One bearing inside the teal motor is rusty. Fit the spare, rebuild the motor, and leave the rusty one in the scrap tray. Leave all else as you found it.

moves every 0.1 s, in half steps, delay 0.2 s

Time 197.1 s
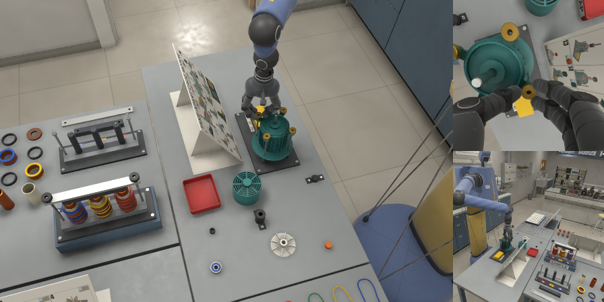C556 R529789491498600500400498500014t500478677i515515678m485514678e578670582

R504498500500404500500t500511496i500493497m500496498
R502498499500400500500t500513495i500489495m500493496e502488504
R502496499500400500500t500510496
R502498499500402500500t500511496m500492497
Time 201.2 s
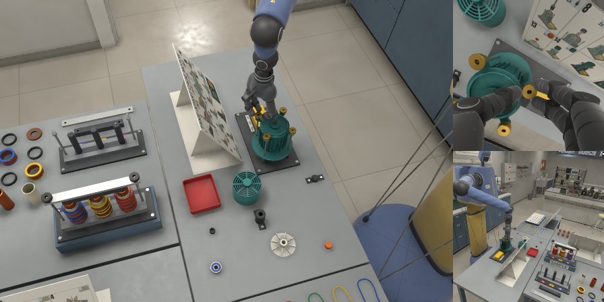C556 R529788491499600501445498584017t500477676i515518678m485516678e573651575

R501478497501600502500t500501500i500502500m500504500e504508505
R498486496500600500500e500506500
R495490493500600500500i500502500
R493492488500596500500e491502489
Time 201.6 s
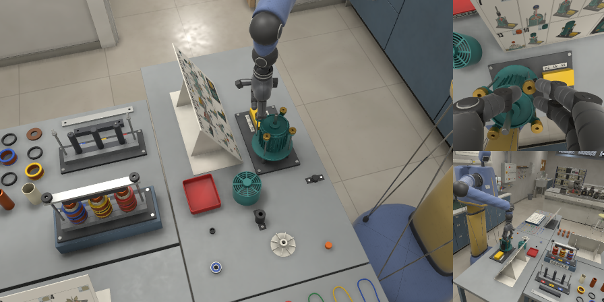C556 R529784490500600502514498599019t500478676i515520678m485520678e573653576

R493498488502592499500e491506489
R491496482501592502500e490506485
R493500477501596502500
R491494471501598502500
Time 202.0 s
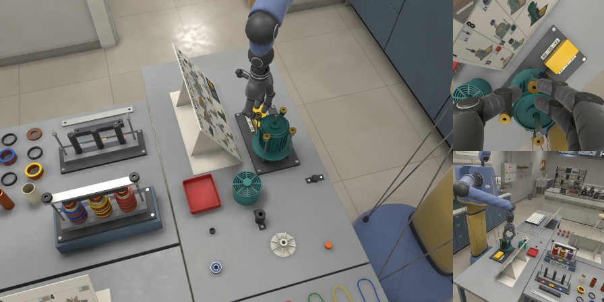C556 R527784488502600501574498567020t500478676i515521678m485520678e572654574

R497500471500598500500
R498496468500594500500e490520487
R504496466500594500500e490518487
R508496467500592500500
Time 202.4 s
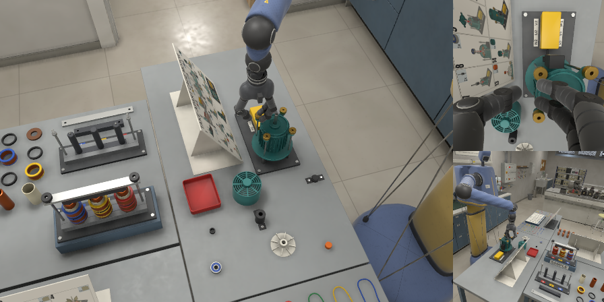C556 R525784482502600500600498503020t500478676i515521678m485520678e569657571

R512496467501592502500e492516490
R518498469500592500500
R520498470500592500500
R523500476500592500500e497520497
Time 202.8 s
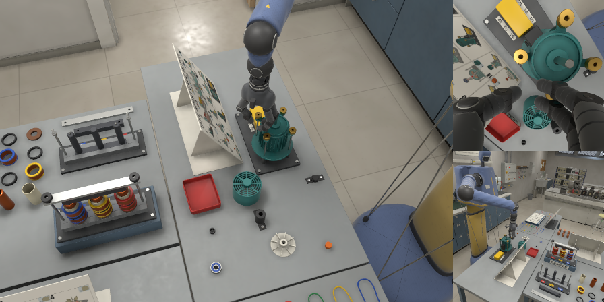C556 R527783475501600499580498441020t500478676i515521678m485520678e568660569

R524496479500592500500e497516497
R525496481500590500500e500514500
R524496486500592500500e500516500
R523498486500592500500e501516502
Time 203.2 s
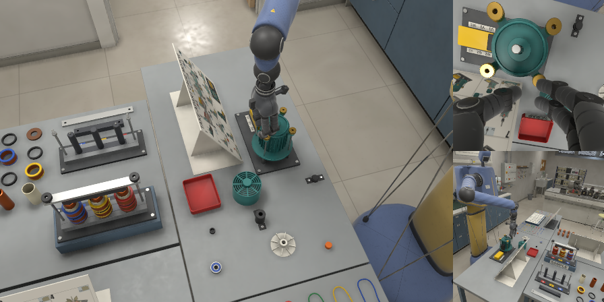C556 R531783471500600498526498404020t500478676i515521678m485520678e567663568

R520498490500596500500
R515502494500596500500
R511504495500598500500
R509510496502600499500e502518499
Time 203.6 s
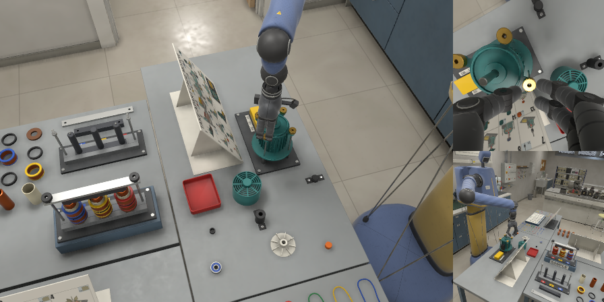C556 R535784469499600498460498408020t500478676i515521678m485520678e568667568

R505512496500600500500e501518497
R503514497500600500500e502520499
R506518498500600500500e503528501
R503510497501596502500e499518498
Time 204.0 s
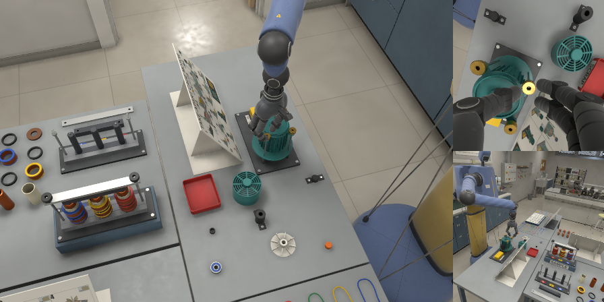C556 R535787469499600499409499458020t500478676i515521678m485520678e567671568

R503506497501566502500
R503502497500528500500
R504498498500506500500
R504498498
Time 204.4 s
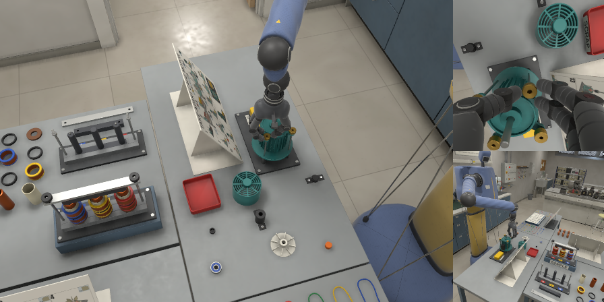C556 R535789469499600500400499505020t500478676i515521678m485520678e567673567

hold
Rt500502500i500498500m500498500
R502496499t500504500i500496500m500496500
Rt500504500e501490502
R502496499500498500500t500504500i500496500m500496500e497478497
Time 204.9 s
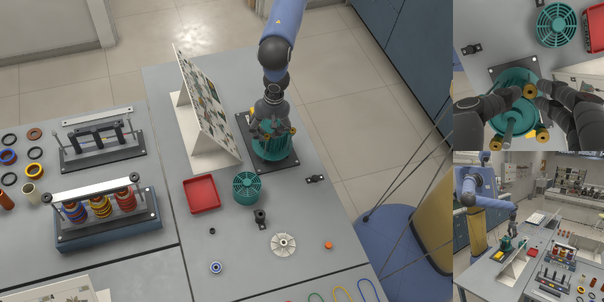C556 R536789469499600500400499505019t500479676i515520678m485520678e567673567

R501496497500494500500t500504500i500496500m500496500e497480497
R504498498500482500500t500499500i500496500m500496500e501490502
R502498499500468500500t500499500i500496500m500496500
R503500501500442500500i500496500m500496500
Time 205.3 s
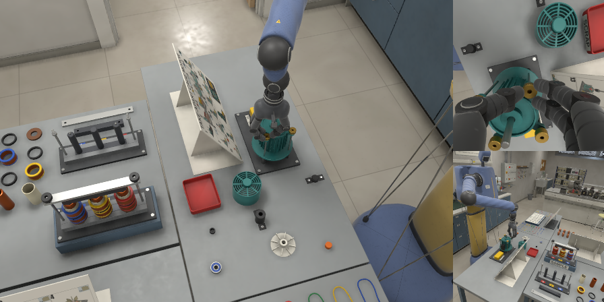C556 R535789469499600500400499501010t500482677i515516678m485515678e566669566

R503500501500418500500i500499500m500496500e502492506
R503498501500404500500i500501500m500496500
R502498499500400500500m500496501e498486501
R504498498500398500500t500504499i500496499m500499500
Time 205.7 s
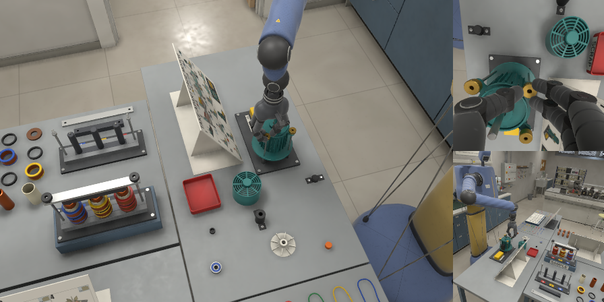C556 R535789469499600499410498456009t500481677i515515678m485510678e567667566

R504498498500400500500t500505498i500494498m500499499e500490500
R506498498499398498500t500505498m500499499
R506500498499400498500t500504499e496484495
R504500498500400500500i500495499
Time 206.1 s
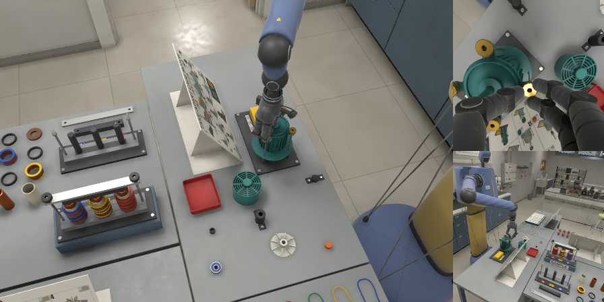C556 R535789469499600499461498408005t500483676i515514678m485508677e566664566

R504500498500398500500
R504500498500398500500
R504500498502398499500e493484492
R504500500502404499500
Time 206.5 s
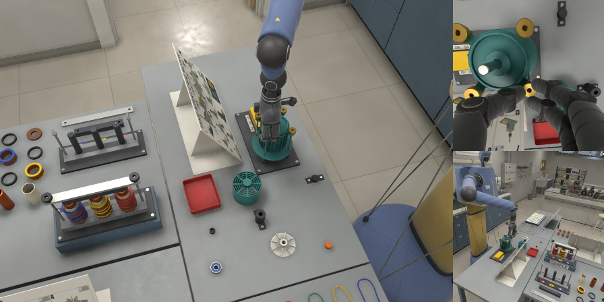C556 R534789469500600498533498406004t500484676i515513678m485508677e565661565

R504500500500404500500
R504500500500404500500
R504500500500404500500
R504500500500400500500
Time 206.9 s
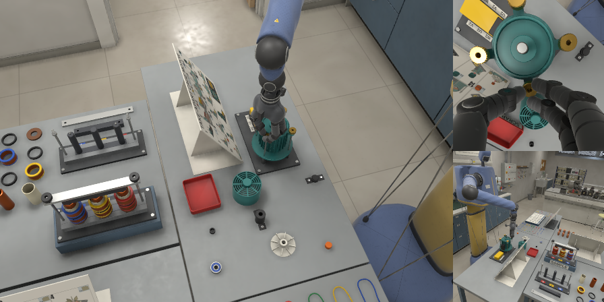C556 R534789468501600499586498448004t500484676i515514678m485508677e564658563

R503500501500400500500
R503500501501400502500e494486485
R503500501501400502500
R503500501500398500500
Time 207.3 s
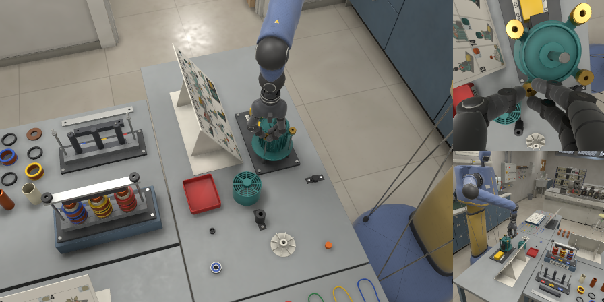C556 R534789468502600500599498517004t500485676i515514678m485509677e563655561

R503500501500398500500e494484485
R502500499501398502500
R502500499501396502500
R500500500500398500500e496482491
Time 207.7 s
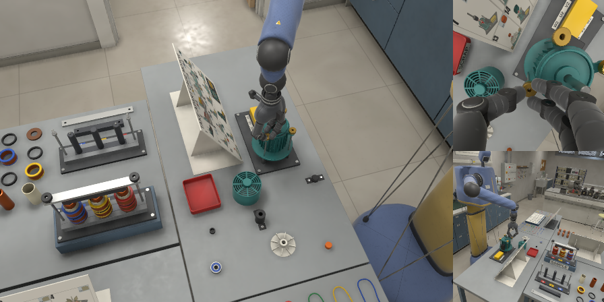C556 R535789468501600501562499579004t500484676i515513678m485508677e562651558

R500502500500398500500
R500500500500398500500
R502500499499400503500e500480494
R501500497498400501500
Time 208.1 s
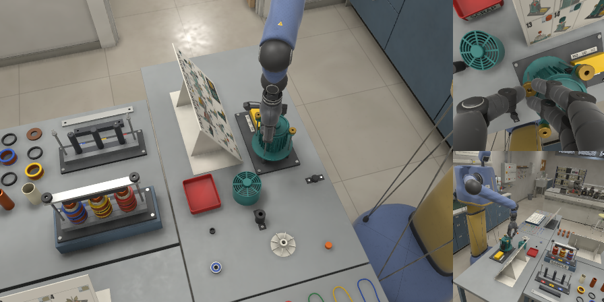C556 R535789468500600502494498600004t500484676i515513678m485508677e561647556

R501500497500400500500
R501502497500400500500e498482490
R501502497498420501500
R502500495498460501500
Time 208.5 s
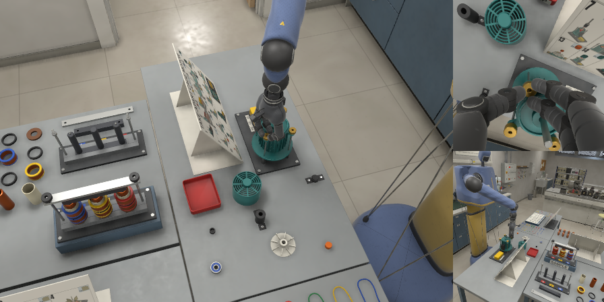C556 R535789469499600501429498570004t500484676i515513678m485508677e561642554

hold
R502502495
R502502495500500500500
R502500495t500502500i500497499m500499500
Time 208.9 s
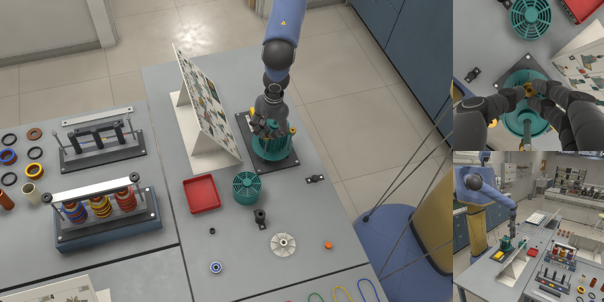C556 R535788469499600501413498549004t500484676i515513678m485508677e561641554

R502500495500504500500t500501500i500500501m500500501e501520508
R502498495500514500500t500498500i500502500m500502500e505536522
R500496496498528501500t500497500i500503500m500503500
R500494496498550501500t500496500i500504500m500503500
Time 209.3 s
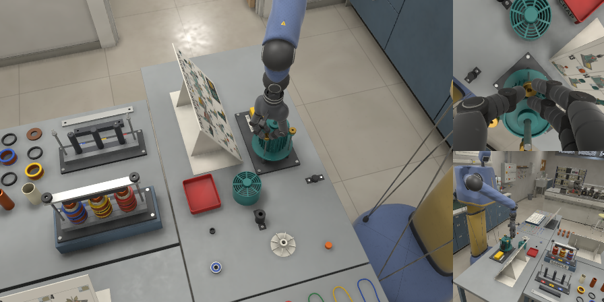C556 R536788469499600501415498552005t500484676i515514679m485509678e561644555

R500490496501578502500i500503500m500503500
R500490496501596502500i500502500
R501492497500602500500t500501500m500501499
R502496499500602500500i500501500m500505500e503522507
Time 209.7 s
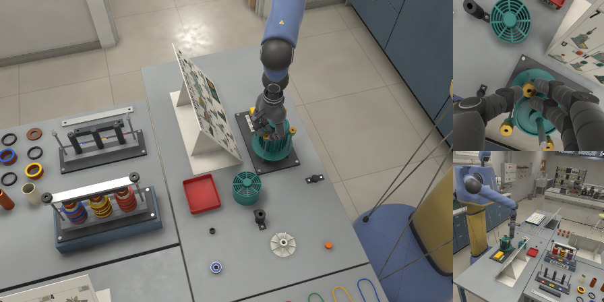C556 R535787468499600501451498587012t500480676i515517678m485512678e562648557

R502498499500602500500t500501500
R501498497500602500500
R502496499501602502500e504524509
R502498499501600502500t500499501
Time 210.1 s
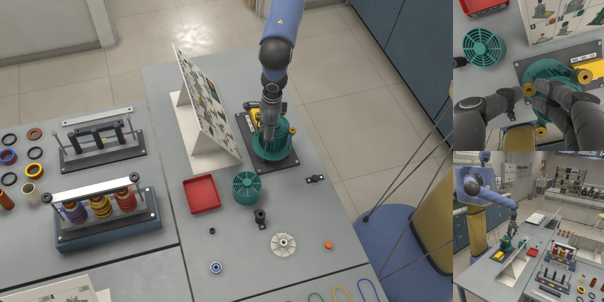C556 R535787468501600501523499597013t500481676i515518678m485517678e563652560

R501498497500602500500e503520507
R502498499500602500500t500499500
R503496501500602500500e503512507
R503498501500598500500e504504505
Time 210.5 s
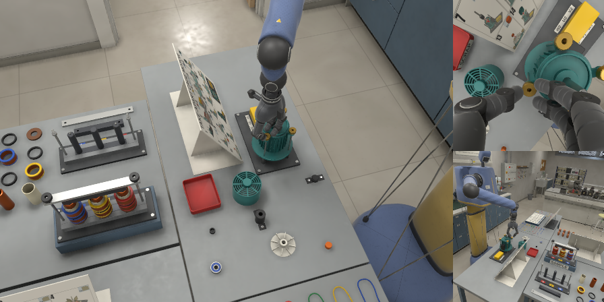C556 R534787468501600500582499557015t500480677i515518678m485517678e563656561

R502496499501592502500m500501500
R504500500501592502500
R502494499500596500500e506516509
R504498498500600500500
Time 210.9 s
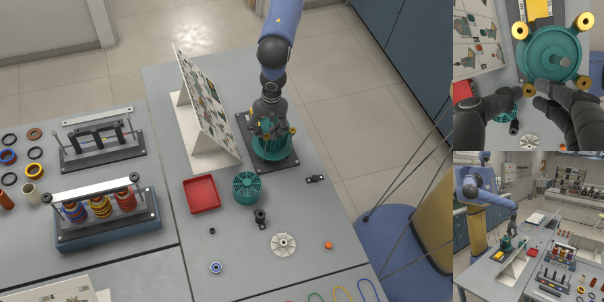C556 R534787469500600500600500491015t500480676i515518678m485518678e564658563

R503496497500600500500
R504498498502598499500e502518506
R504498500502598499500
R502496499501596502500
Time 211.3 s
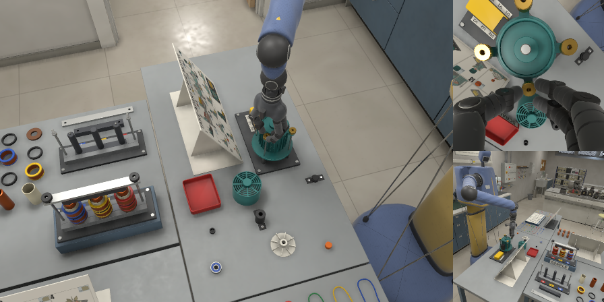C556 R535787469501600499568499427015t500480676i515518678m485518678e565661564

R504498500501596502500
R504498498500596500500
R503498497500598500500e500508500
R504498498502598499500
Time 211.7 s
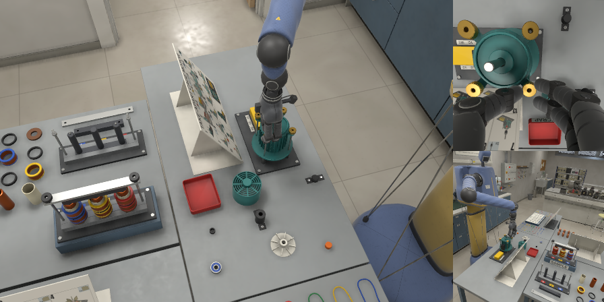C556 R535787469500600499505499400015t500480676i515518678m485518678e566665566

R503496497502598499500
R504498498500598500500e504518505
R501498497501598502500
R502498499501598502500
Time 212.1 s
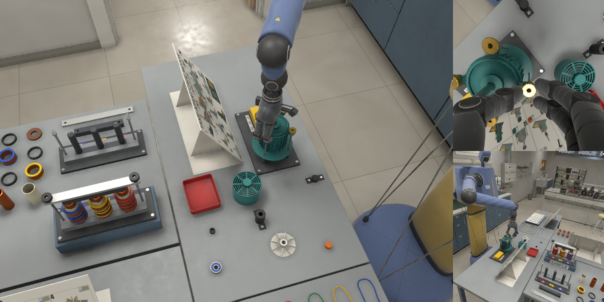C556 R535787469500600500439500421015t500480676i515518678m485518678e566667566

R504502498500598500500e504520505
R502500499500596500500
R503498497500568500500
R503498497500532500500
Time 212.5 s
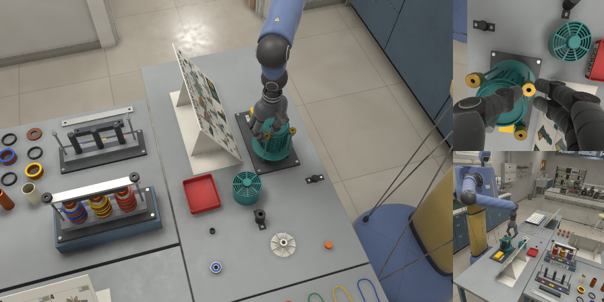C556 R535788469500600500402500480015t500480676i515518678m485518678e567670566

hold
hold
Rt500501500i500497499m500499500e497484497
Rt500504500i500494499m500496500
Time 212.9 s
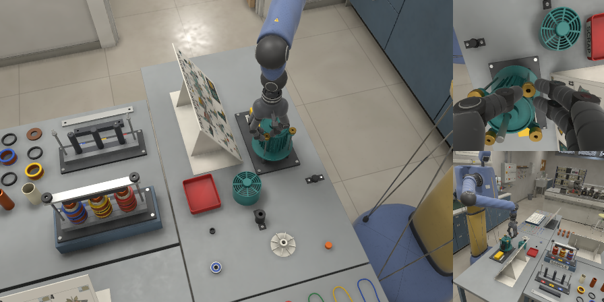C556 R535788469500600500400500494015t500480676i515518678m485518678e567671567

R501494497500496500500e496478495
R502494499500492500500t500504500i500495500m500496500e499482498
R502496499500480500500t500499500i500496500m500496500e500488500
R504500498500464500500i500496500m500496500
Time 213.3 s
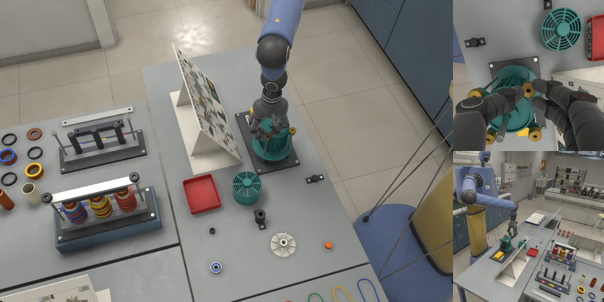C556 R535787469500600500400500491007t500484676i515513678m485515678e566666565

R504500498500436500500i500496500m500496500e501496502
R501494497500414500500i500496500m500496500
R504496498500404500500i500501500m500496500e496484495
R504498498500402500500t500502499i500498499m500499499
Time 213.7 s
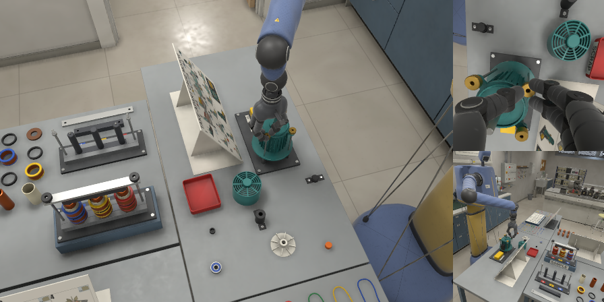C556 R534788469500600500413500451005t500482676i515509678m485510678e565665565

R504496498500402500500t500507497i500494497m500497498
R504496498500400500500t500512496i500490496m500494497e497484499
R504498498500402500500t500511496i500489496m500493497
R504496500500402500500
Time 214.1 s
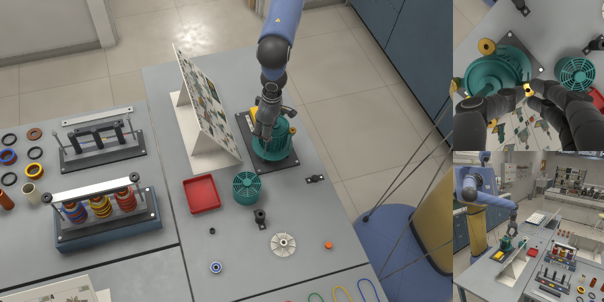C556 R534788468500600500466500406000t500487674i515510678m485508677e565661564

R504496500500400500500e498486496
R504498500500402500500
R503498501500406500500
R503498501500408500500
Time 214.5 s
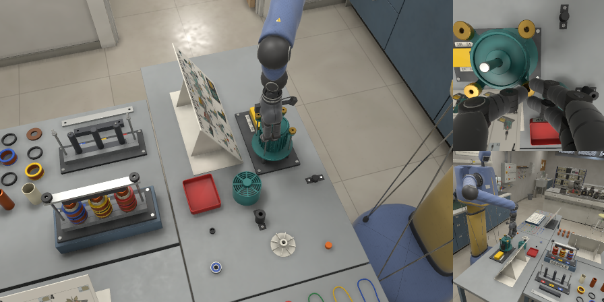C556 R535788468500600500536500407000t500488675i515510679m485508677e564658563

R503498501500406500500
R503498501501404502500
R503498501501402502500
R500498500501402502500
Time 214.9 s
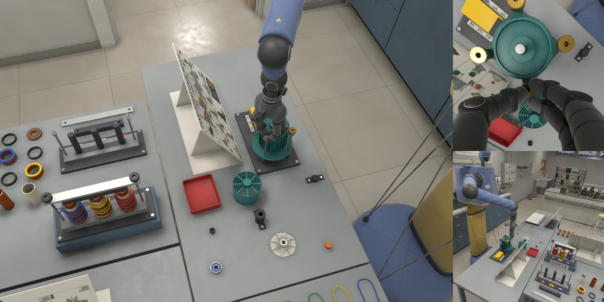C556 R535788468500600499587500450000t500488675i515510679m485509677e564656563

R500498500502402499500e495484493
R500498500500400500500
R500498500501400502500e498478494
R500498500501402502500
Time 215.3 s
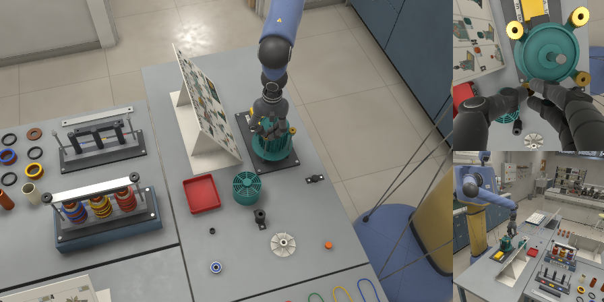C556 R535788468501600500598499520000t500488675i515510679m485509677e563653561

R500498500501402502500
R499498498500402500500e498482494
R499498498500402500500
R499498498500400500500
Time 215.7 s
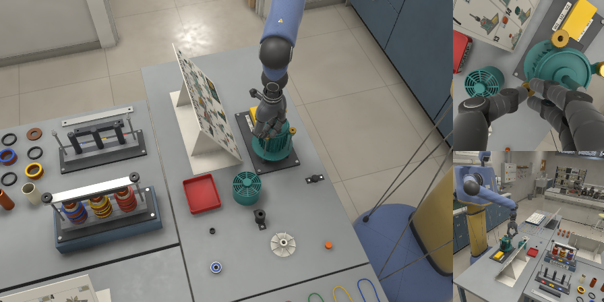C556 R535788469500600500561500579000t500488675i515510679m485508677e563649559

R499498498498400501500e498480490
R499498498498402501500
R498498496498400501500
R500498496498400501500
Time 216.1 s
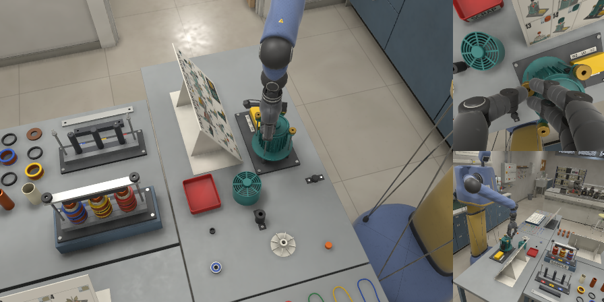C556 R535787469500600500494500600000t500488675i515510679m485508677e562644557

R500498496500396500500e496476484
R500498496500398500500
R502498495500400500500
R502498495498432501500
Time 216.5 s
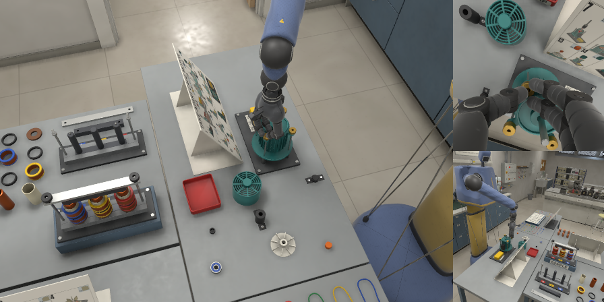C556 R535787469500600500428500569000t500488675i515510679m485508677e561640554

R502498495498468501500
hold
hold
R504496494500504500500
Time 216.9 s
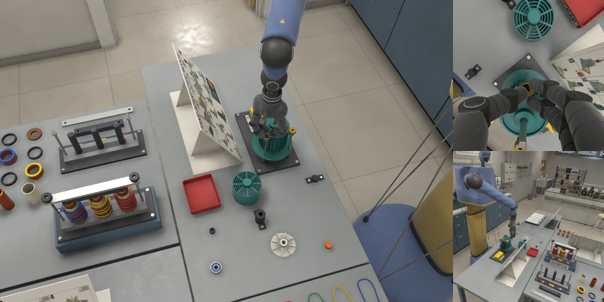C556 R535787469500600500410500543000t500488675i515510679m485508677e561638553

R504496494500508500500t500505498i500493496m500496498e500514506
R502494495500522500500t500499500i500500498m500502499e502522514
R502494495500538500500t500495501i500506499m500507500
R502494495500566500500t500494502i500507500m500508501
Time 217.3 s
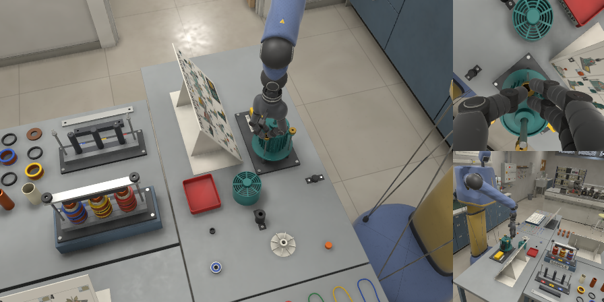C556 R535787469500600500413500549000t500488675i515510678m485509677e561640554

R503494497500588500500m500508501e504522516
R504498498501598502500m500504501
R502496499501598502500i500501500
R504498500500600500500e504524509
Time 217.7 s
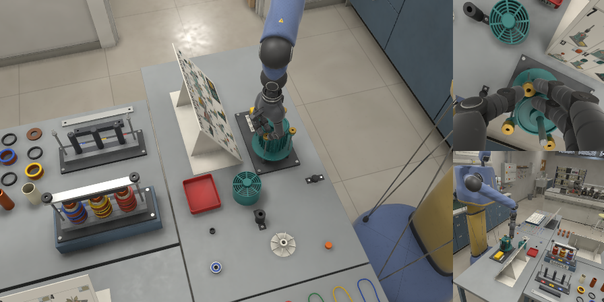C556 R535787468500600500453500588012t500482676i515517678m485517678e562644557

R501498497500598500500
R503498497500600500500m500499500
R504496498500598500500e504522509
R504498500501598502500
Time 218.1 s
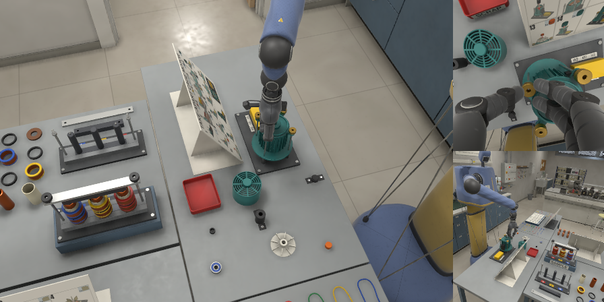C556 R535787469500600500523500597012t500482677i515517678m485517678e563648559

R501496497501598502500
R501496497502600499500
R503498497500600500500e502520504
R504498498500598500500
